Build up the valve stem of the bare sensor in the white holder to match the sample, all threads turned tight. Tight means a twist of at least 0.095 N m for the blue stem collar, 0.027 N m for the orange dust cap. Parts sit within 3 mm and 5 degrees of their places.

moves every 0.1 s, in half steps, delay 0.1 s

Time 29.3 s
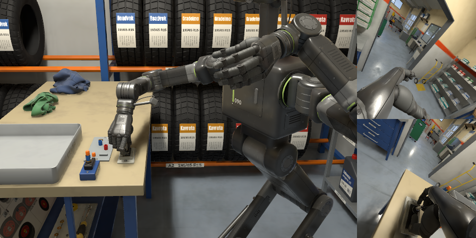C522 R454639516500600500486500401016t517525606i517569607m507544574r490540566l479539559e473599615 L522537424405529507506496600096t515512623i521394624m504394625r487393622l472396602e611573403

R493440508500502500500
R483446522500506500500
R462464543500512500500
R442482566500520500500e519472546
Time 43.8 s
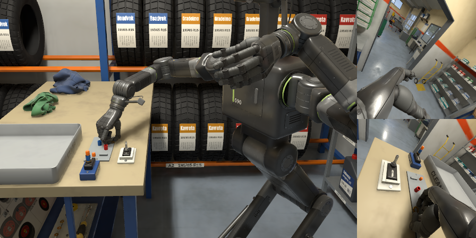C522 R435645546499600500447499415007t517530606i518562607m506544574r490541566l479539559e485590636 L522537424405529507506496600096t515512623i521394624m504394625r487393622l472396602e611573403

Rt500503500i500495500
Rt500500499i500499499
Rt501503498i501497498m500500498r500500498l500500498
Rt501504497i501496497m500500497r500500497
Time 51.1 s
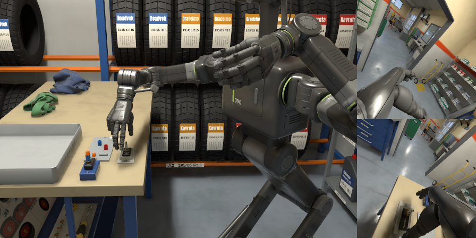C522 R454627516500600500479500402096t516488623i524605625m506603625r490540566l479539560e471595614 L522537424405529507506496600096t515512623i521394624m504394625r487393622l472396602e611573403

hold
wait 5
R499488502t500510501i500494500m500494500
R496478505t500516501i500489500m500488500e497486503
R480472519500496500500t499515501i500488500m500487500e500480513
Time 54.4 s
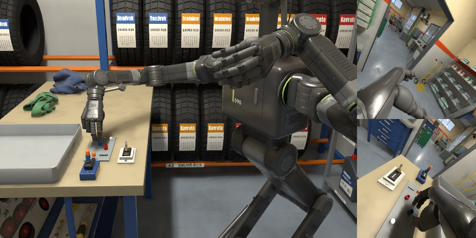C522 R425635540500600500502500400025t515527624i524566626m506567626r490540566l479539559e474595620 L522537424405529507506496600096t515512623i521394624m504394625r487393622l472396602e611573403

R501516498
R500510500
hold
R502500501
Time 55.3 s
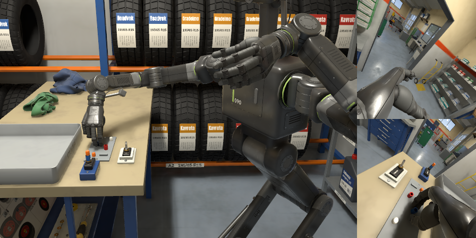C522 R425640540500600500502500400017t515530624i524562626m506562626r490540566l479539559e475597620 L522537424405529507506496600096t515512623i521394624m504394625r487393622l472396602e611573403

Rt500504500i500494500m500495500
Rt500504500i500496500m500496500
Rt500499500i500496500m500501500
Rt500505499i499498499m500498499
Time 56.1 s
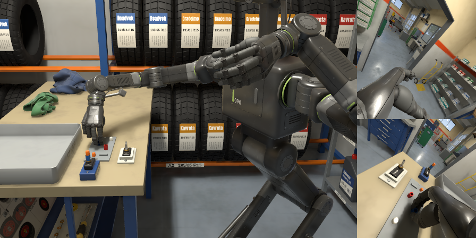C522 R425640540500600500502500400007t515535624i524555625m506557625r490540564l479539558e475597620 L522537424405529507506496600096t515512623i521394624m504394625r487393622l472396602e611573403

Rr500500497
Ri499495498r500500497l500500498
Rt501509497r500500497l500500498
Rl500500498
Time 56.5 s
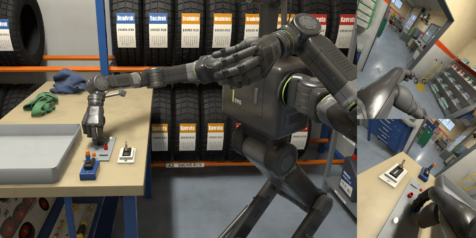C522 R425640540500600500502500400006t515534624i524555625m506557625r490540560l479540555e475597620 L522537424405529507506496600096t515512623i521394624m504394625r487393622l472396602e611573403

R500496500t501510497r500501498l500501498
R500492500
R502482501m499495498r499501498l500501499
R503472499500498500500r499501499l500501499
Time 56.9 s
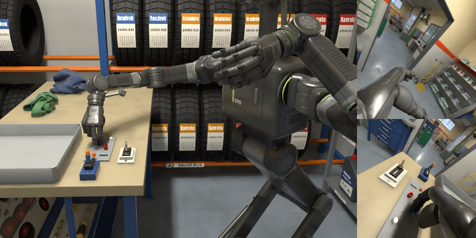C522 R425640540500600500502500400006t515535624i524555625m506557625r491541558l479541552e474597619 L522537424405529507506496600096t515512623i521394624m504394625r487393622l472396602e611573403

R505460497499492502500e492482498
R509452492500484500500t501510497i498495498m500495498r500502499
R519448485502464501500
R531450474500442500500
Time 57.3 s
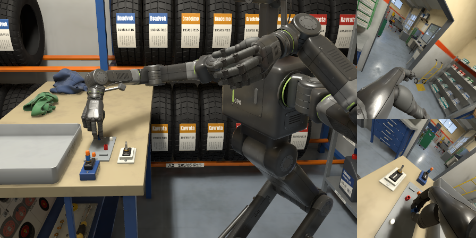C522 R426633540500600500507500400005t515535624i524555625m506556625r490542556l478542551e473594619 L522537424405529507506496600096t515512623i521394624m504394625r487393622l472396602e611573403

R542456465500422500500t501511497i499494498
R548466460500412500500
R550474459502406501500
R552480460503404499500e472488408
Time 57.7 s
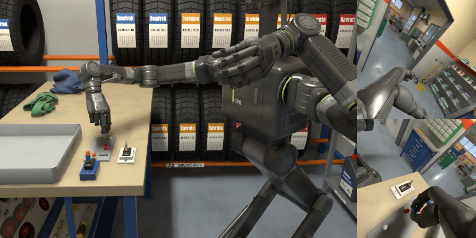C522 R433624533499600500554500416005t515535624i524555625m506556625r490543556l478542551e467593607 L522537424405529507506496600096t515512623i521394624m504394625r487393622l472396602e611573403

R552484460501404498500e475472413
R552484460500404500500e479452420
R550486461500408500500e483440426
R549490463500410500500e487436427
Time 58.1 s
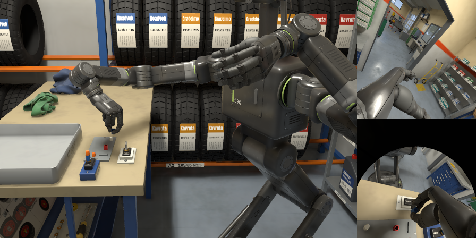C522 R443621525500600500595500468005t515535624i524555625m506556625r490543556l478542551e462588589 L522537423405529507506496600096t515512623i521394624m504394625r487393622l472396602e611573403

R546500466502418501500e493440435
R539506470500430500500e498450445
R527508479500448500500e501462456
R518506489501466498500e503474471
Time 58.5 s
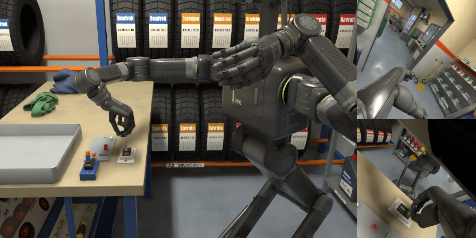C522 R452621518499600500597501525005t515535624i524555625m506556625r490543556l478542551e461576576 L522537423405529507506496600096t515512623i521394624m504394625r487393622l472396602e611573403

R509504497500484500500e502486488
hold
hold
hold
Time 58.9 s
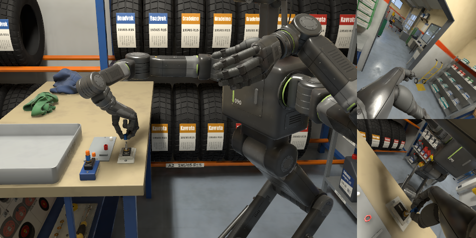C522 R455622516500600500592500540005t515535624i524555625m506556625r490543556l478542551e461573573 L522537423405529507506496600096t515512623i521394624m504394625r487393622l472396602e611573403

hold
hold
hold
R503498505
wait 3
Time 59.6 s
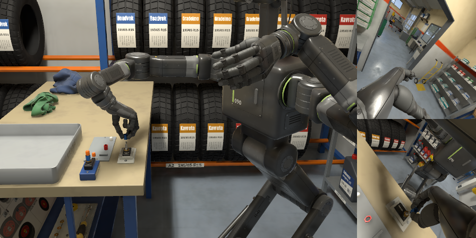C522 R455622516500600500592500540005t515535624i524555625m506556625r490543556l478542551e461573573 L522537423405529507506496600096t515512623i521394624m504394625r487393622l472396602e611573403

R501502503
R501508504e500494500
R501514504e500492500
R501518504e500494500
R503522503e500498500
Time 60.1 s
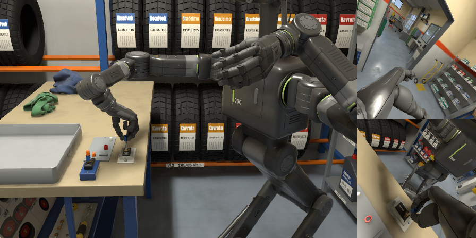C522 R455624516500600500592500540005t515535624i524555625m506556625r490543556l478542551e461572573 L522537423405529507506496600096t515512623i521394624m504394625r487393622l472396602e611572403

R503522503e500498500
R501522503e499498496
R501522503e501498498
R499516502
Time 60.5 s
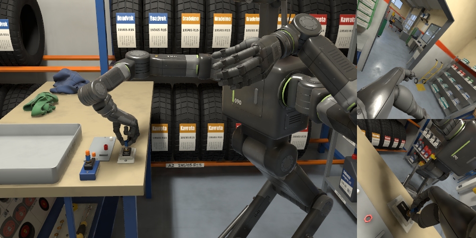C522 R455629517500600500592500540005t515535624i524555625m506556625r490543556l478542551e461571573 L522537423405529507506496600096t515512623i521394624m504394625r487393622l472396602e611573403

R501510503
hold
hold
hold
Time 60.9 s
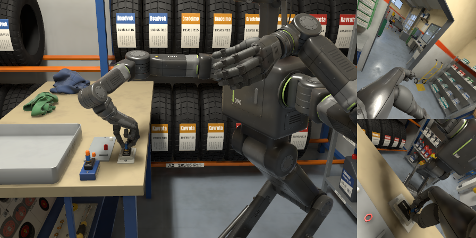C522 R455631516500600500592500540005t515535624i524555625m506556625r490543556l478542551e461572573 L522537423405529507506496600096t515512623i521394624m504394625r487393622l472396602e611572403

R499502504500548500500
R499502504500596500500e497508570
R499502504498622499500
R501502504498624499500e509498612
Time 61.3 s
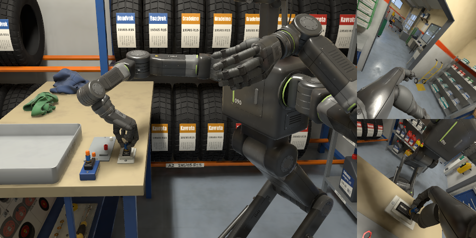C522 R455631516499600500600501499005t515535624i524555625m506556625r490543556l478542551e461573579 L522537423405529507506496600096t515512623i521394624m504394625r487393622l472396602e611573403

R501502504498626499500
R501500504500626500500
R501500504498622499500e529482601
R501502504498614499500
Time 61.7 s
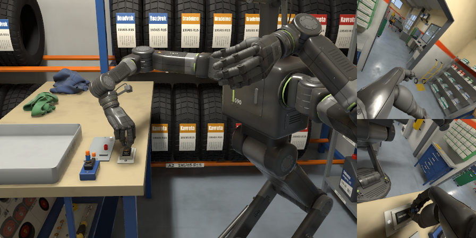C522 R455631517499600501564501423005t514536624i524555625m506556625r490543556l478542551e463572601 L522537424405529507506496600096t515512623i521394624m504394625r487393622l472396602e611573403

R501500504498598499500e525464560
R503500503498582499500t503509497i498494498m500493497
R501502503498572499500
R501502503498570499500
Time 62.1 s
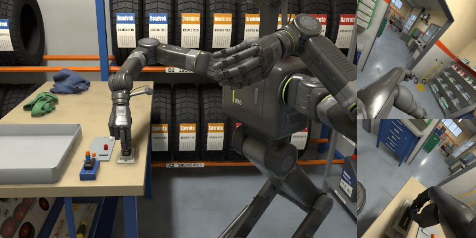C522 R455631517500600501505501400005t514536624i524555625m506556625r490543556l478542551e468565613 L522537423405529507506496600096t515512623i521394624m504394625r487393622l472396602e611573403

R503502505500568500500e505496510
R503502503500568500500e500518506 Le500500500
R503502503500572500500
R501502503500576500500
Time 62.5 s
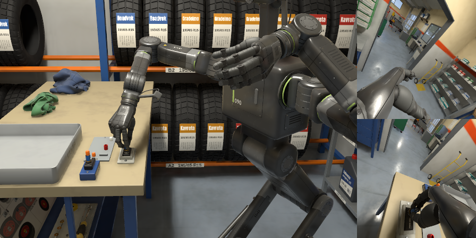C522 R455631517500600500459500409005t515536624i524555626m506556625r490543556l478542551e470564616 L522537423405529507506496600096t515512623i521394624m504394625r487393622l472396602e611573403

R501502503500586500500
R501502503500594500500t501510497i499494498m500495498
R501502503500606500500
R501502503501616498500e470496388
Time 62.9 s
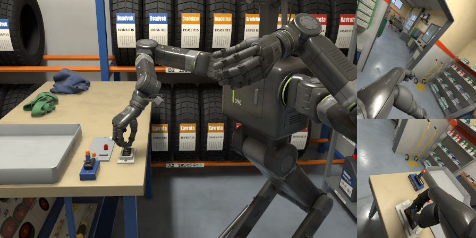C522 R455631517500600499414500448005t515536624i524555626m506556625r490543556l478542551e467566609 L522537424405529507506496600096t515512623i521394624m504394625r487393622l472396602e611573403

R502502501503624499500
R502502501502626501500e482498377
R502502501502626501500e494476379 Le499498502
R501502503503626499500e509442381 Le498502499
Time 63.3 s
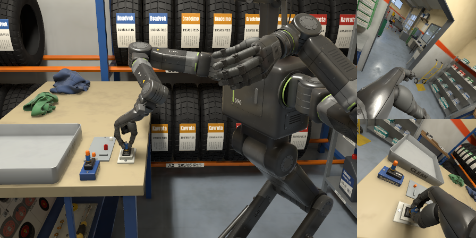C522 R455631516500600499405501531005t515536624i524555626m506556625r490543556l478542551e461566587 L522536423404529507506496600096t515512623i521394624m504394625r487393622l472396602e611572403

R501502503503626499500e518438395
R501500503503624499500t502509497i498495498e521452410
R501500503502580501500t501504499i499498499m500498499e515474444
R501500503500524500500t500499500i500501500m500501500
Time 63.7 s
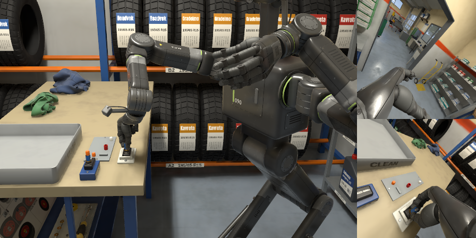C522 R455631516500600500460500591005t515536624i524555626m506556625r490543556l478542551e464555566 L522537423404529507506496600096t515512623i521394624m504394625r487393622l472396602e611572403

R501500504498458499500m500501500
R501498504500410500500t500498500i500501500m500502500e501474536
R503498503500384500500t500498500i500502500m500503500
R503498503500378500500t500496500i500505500m500506500
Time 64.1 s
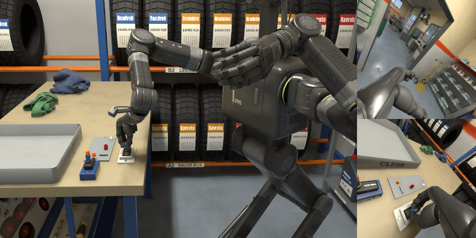C522 R455631516500600500431500572010t515533624i524557626m506558625r490543556l478542551e465552567 L522537423405529507506496600096t515512623i521394624m504394625r487393622l472396602e611572403

R501498503500376500500t500494500i500509500m500506500r500500503l500500503e500486594
R501498504500378500500t500496500i499508499r500499504l501498505e501508613
R501496504498378499500t500499500i499503500r500498507l500499503
R501498504498378499500r500499504l500498504
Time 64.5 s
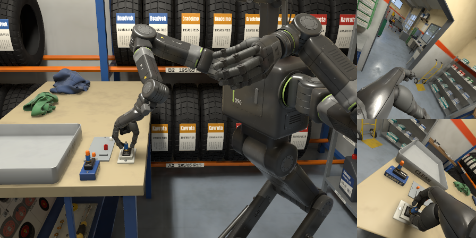C522 R455631516500600501400500495022t515528624i524566625m506564625r490542560l479541555e465549585 L522537423405529507507496600096t515512623i521394624m504394625r487393622l472396602e612572403

R499496504497386501500r500500503l500499504
R499498502497398501500r500500502l501499503e524510585
R499498502498408499500
R497496501498422499500r500499501l501500501
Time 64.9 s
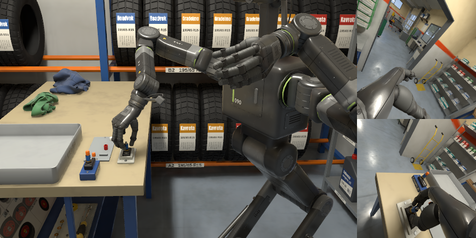C522 R456632517500600501432501427021t515529624i524565626m506565625r490541564l479539559e468554607 L522537424405529507506496600096t515512623i521394624m504394625r487393622l472396602e611572403

R496496501498434499500r500499501l500500501
R496496501498440499500r500499501e504506514
R497498501500442500500r500499501e497534516
R498498499500438500500r500500501e491560514
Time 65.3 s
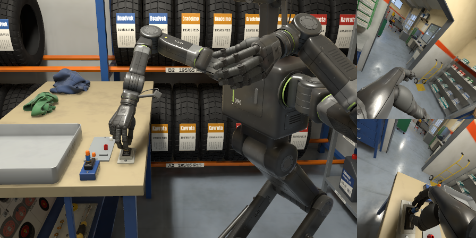C522 R455631517500600500472500404021t515529624i524565626m506565625r490540565l478539559e471553612 L522537424405529507506496600096t515512623i521394624m504394625r487393622l472396602e611572403

R499500502500434500500e489570509
R500500500498432499500e489570496
R499498502498426499500e486570485
R499498502500408500500
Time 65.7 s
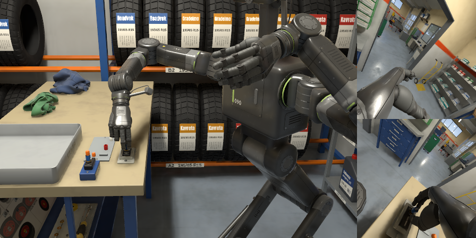C522 R455631517500600500517500402021t515529624i524565626m506565625r490540566l478539560e469566613 L522537424405529507506496600096t515512623i521394624m504394625r487393622l472396602e611573403

R500500500500390500500
R499500496500382500500
R501498498500376500500
R501498498500376500500e480504387
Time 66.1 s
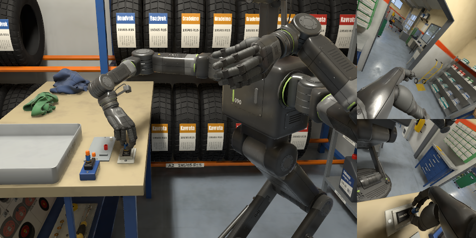C522 R455631517500600500580500440021t515529624i524565626m506565625r490540566l478539560e463575601 L522537424405529507506496600096t515512623i521394624m504394625r487393622l472396602e612572403

R501498498500376500500t500503500i500495500m500496500e489488388
R500498500501378503500t500504500i500494500m500495500
R500496500501390503500t500504500i500494500m500495500e502486413
R500496500503434503500t500504500i500494500m500495500
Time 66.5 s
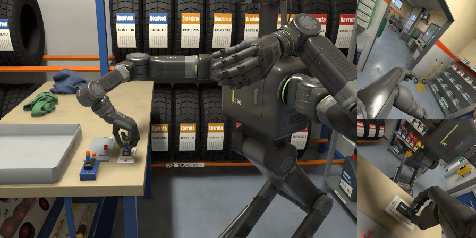C522 R455631516501600499598499521014t515532624i524560626m506561625r490540566l478539560e461575579 L522537423405529507506496600096t515512623i521394624m504394625r487393622l472396602e611573403

Rt500499500i500494500m500495500
R499500504501496503500i500493499m500495500
Rt500501500i500497499m500499500
Rt500508498i499498499m500499499r500500499l500500499
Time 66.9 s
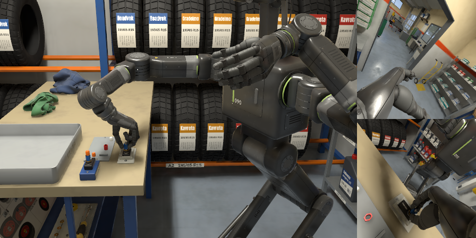C522 R455631516501600500592500540009t515530625i524554626m506555626r490540566l478539560e461573572 L522537423405529507506496600096t515512623i521394624m504394625r487393622l472396602e611572403

R499498502t501513496i499497498m500498498r500500497l501500497
Rt501514496i499495498m500496498
Rt501512497i499494498m500495498r500500497l501501497
R501498503500514500500r500500497l501500498
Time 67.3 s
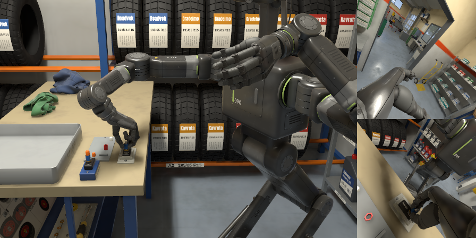C522 R455631516500600500592500540007t515534624i524555626m506557625r490540563l479539557e461573572 L522537423405529507506496600096t515512623i521394624m504394625r487393622l472396602e611572403

R501500504499558502500m499494497r500500497l500500498
R501500504499600502500r500500497l500500498e499504579
R500500506500622500500
R500500506498626499500r500501497l500501498e511498614
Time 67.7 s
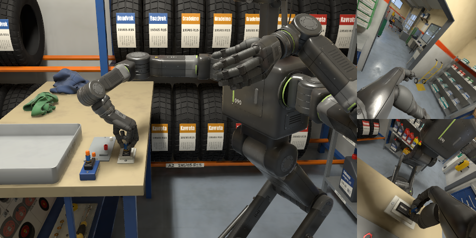C522 R455631516499600500600501494006t515534624i524554625m506557625r490540560l479540554e461574580 L522537423405529507507496600096t515512623i521394624m504394625r487393622l472396602e611572403

R501500504498624499500
R501498504498622499500e525488608
R501498504498618499500t503510497r499501499l500501498
R501498504497612501500e531470583
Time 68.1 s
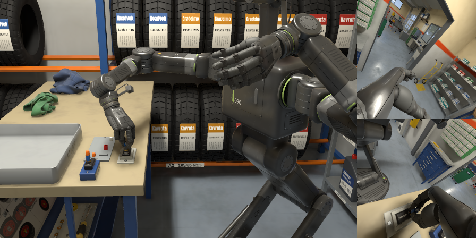C522 R455631517500600501561501421006t514535624i524554625m506557625r490541557l479541552e464573602 L522537423405529507506496600096t515512623i521394624m504394625r487393622l472396602e611573403

R501500503497598501500
R501500503498582499500r500501499
R501500503498572499500e513472525
R501500503500572500500
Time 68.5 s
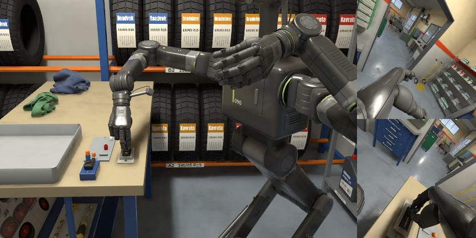C522 R455631517500600500501500400006t514535624i524554625m506557625r490542556l478541551e469568614 L522537424405529507506496600096t515512623i521394624m504394625r487393622l472396602e611573403

R503500503500572500500e504494508 Le502498501
R501500503500572500500
R501500504502572501500
R499500502501580503500
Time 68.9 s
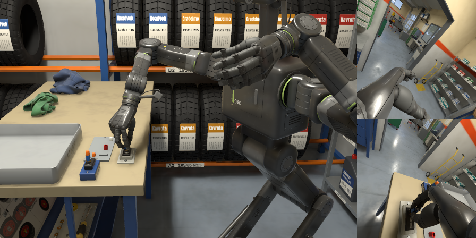C522 R455631517501600500453500412005t514536624i524555626m506557625r490542556l478541551e470566616 L522537424405529507506496600096t515512623i521394624m504394625r487393622l472396602e611572403

R499500502501590503500
R500500500499600502500t503508497i498493497r500501499
R500500500500612500500
R500500500500620500500e471494384
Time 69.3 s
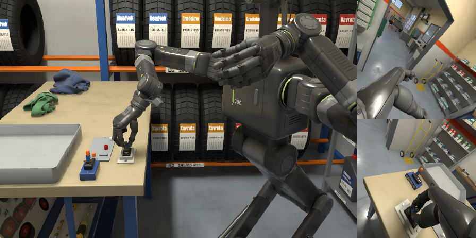C522 R455631517500600500410500457005t514536624i525554625m506556625r490543556l478541551e466567607 L522537424405529507506496600096t515512623i521394624m504394625r487393622l472396602e611572403

R500500500502626501500 Le496502501
R502500501502624501500e488490377
R504502501503624499500e501460383
R501498503503626499500e513436389 Le506496500
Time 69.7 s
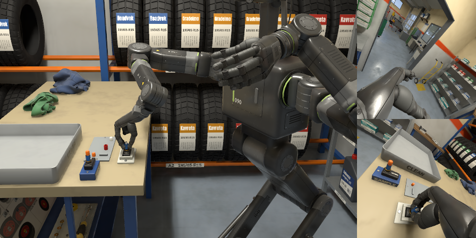C522 R455632516500600499409500541005t515535623i525554625m505556625r490543556l478541551e461566584 L522537423405529507506496600096t515512623i521394624m504394625r487393622l472396602e611573403

R501498503502624501500e521438406
R499498502500604500500t502506499i499496499m500497499e519460433
R501496503500552500500t500501500i500499500m500499500
R501498504500490500500t500499500i500501500m500501500
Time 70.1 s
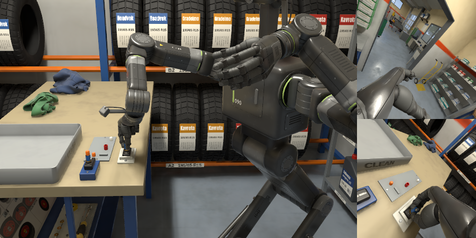C522 R455632516500600500464500593005t514535624i525554625m505556625r490543556l478541551e464555565 L522537423404529507506496600096t515512623i521394624m504394625r487393622l472396602e612572403

R501498504500432500500t500499500i500502500m500502500
R501496504500394500500t500498500i500502500m500502500e500474548
R501496503500380500500t500498500i500503500m500503500
R501498503500378500500t500495500i500509500m500506500r500498502l500499502e501476586
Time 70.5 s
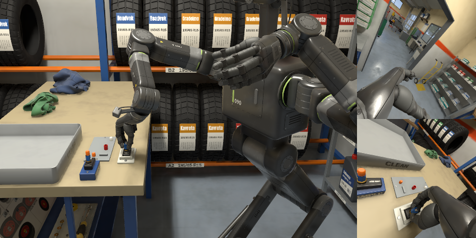C522 R455631516500600500423500564011t515532624i525557626m505558625r490543556l478541551e465552569 L522536423404529507506496600096t515512623i521394624m504394625r487393622l472396602e611572403

R501500503498378499500i499508500r500499504l500499503
R501498503498376499500t500498500i499505500m501504500r500497505l501498506e503516625
R501496504500376500500r500499506l500500504
R501498504500380500500l500500502
